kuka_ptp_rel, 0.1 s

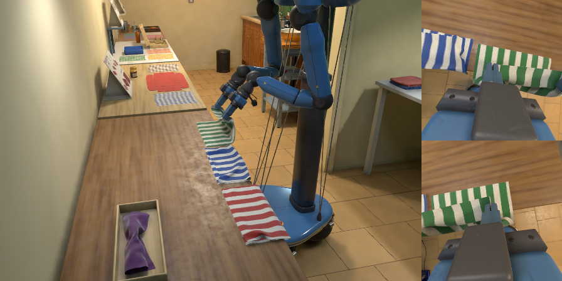R joints -36 -25 130 -22 -74 36, 378 -100 914, 63 0 -78, 0 -100 0, 2. L joints -36 -24 132 -22 -77 35, 383 98 929, 63 0 -78, 0 -100 0, 2. Torso joints 720. Base. Camera 759 1641 1540, -17 -89 -42, -98 20 -2

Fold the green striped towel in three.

R: PTP_REL {A1 2.11, A2 1.55, A3 -1.74, A4 1.99, A5 -0.23, A6 -1.96}
R: GRIP(0.0)
L: PTP_REL {A1 1.76, A2 1.70, A3 -1.94, A4 1.58, A5 -0.38, A6 -1.77}
L: GRIP(0.0)
